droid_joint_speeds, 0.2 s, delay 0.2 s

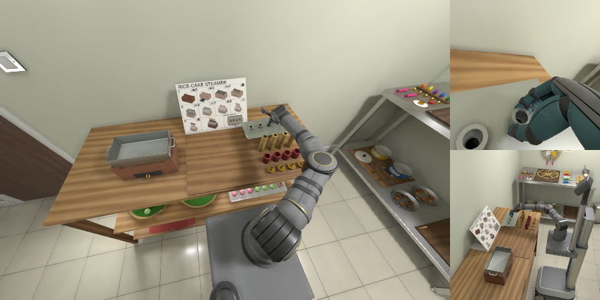R joints 62 85 82 67 -110 54 75, 642 -269 88, 25 18 -95, 59 -81 0, 19, tips 12 20 104, 20 50 106, 5 52 105. Torso joints 565. Base. Camera 14 142 711, 61 -12 -79, -20 -98 0

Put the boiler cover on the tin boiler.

[0.00, -0.01, 0.00, 0.02, -0.01, 0.01, 0.03, 0.95, 0.000, 0.000, 0.000, 0.000, 0.000, 0.000, 0.000, 0.000, 0.000, 0.000, 0.000, 0.051, 0.00]
